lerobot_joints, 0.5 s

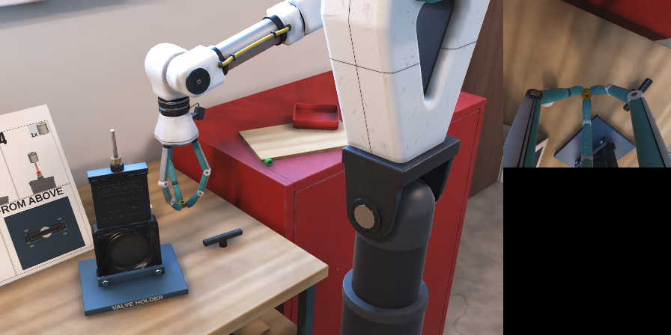R joints 71 24 -103 101 68 -75 -85, 507 -14 60, -1 -1 -100, -98 22 1, 13, tips 0 -13 199, 10 6 199, -11 6 199. Torso joints 499. Camera -363 602 691, 65 -61 -46, -69 -73 -1
{"j1.pos": 70.9, "j2.pos": 24.1, "j3.pos": -102.6, "j4.pos": 100.8, "j5.pos": 68.3, "j6.pos": -74.7, "j7.pos": -85.5, "grip.pos": 7, "thumb_x.pos": 0.0, "thumb_y.pos": -13.4, "thumb_z.pos": 199.5, "index_x.pos": 10.3, "index_y.pos": 5.9, "index_z.pos": 199.5, "middle_x.pos": -11.4, "middle_y.pos": 6.0, "middle_z.pos": 199.3, "t1.pos": 498.6}

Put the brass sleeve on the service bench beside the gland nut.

{"j1.pos": 66.6, "j2.pos": 23.0, "j3.pos": -104.2, "j4.pos": 95.8, "j5.pos": 64.3, "j6.pos": -70.5, "j7.pos": -85.6, "grip.pos": 0, "thumb_x.pos": 0.0, "thumb_y.pos": -6.1, "thumb_z.pos": 197.2, "index_x.pos": 0.3, "index_y.pos": 0.0, "index_z.pos": 195.5, "middle_x.pos": -2.4, "middle_y.pos": 0.1, "middle_z.pos": 195.3, "t1.pos": 498.6}
